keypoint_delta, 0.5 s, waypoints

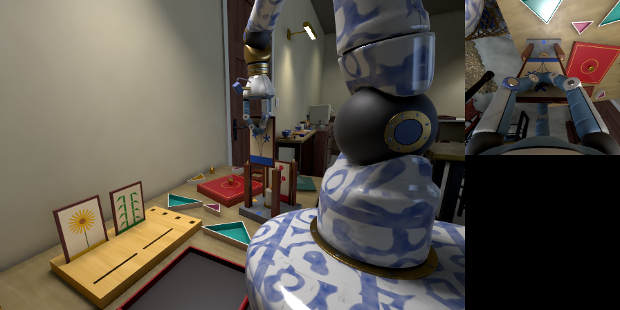R 79 69 613, 3 100 -1, -28 2 96, 1, tips 0 -6 146, 6 3 146, -10 6 146. Base. Camera 364, -1 23 97, 100 3 0

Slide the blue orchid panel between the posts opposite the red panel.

R500603500503500491498501509t500515491i481489486m521487486
